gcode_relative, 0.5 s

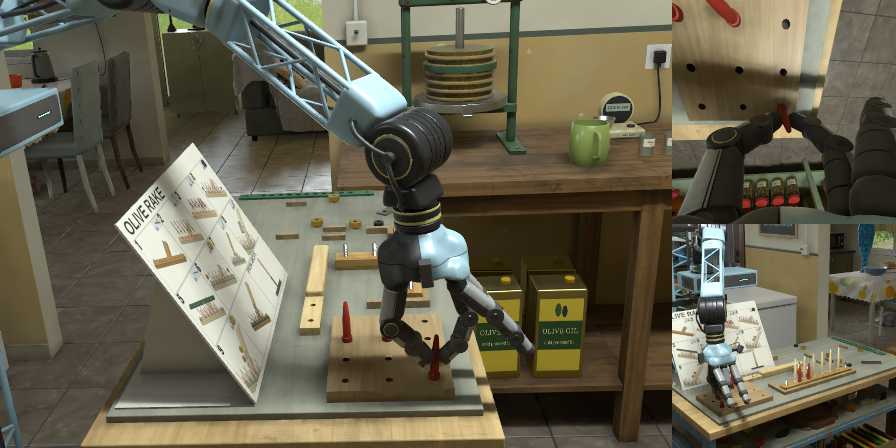R 898 -385 77, 10 0 -99, 99 2 10, 4, tips 0 -14 175, 30 108 170, 0 14 178, -30 114 165. Base. Camera 835 -1228 565, -6 94 -34, 100 5 -5

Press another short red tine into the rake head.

G91 G1 X-0.4 Y8.8 Z33.8 A0.0 B0.0 C0.0 S0.0
M100 (index) 0.0 -1.6 1.6
M100 (ring) 0.0 -12.1 7.3
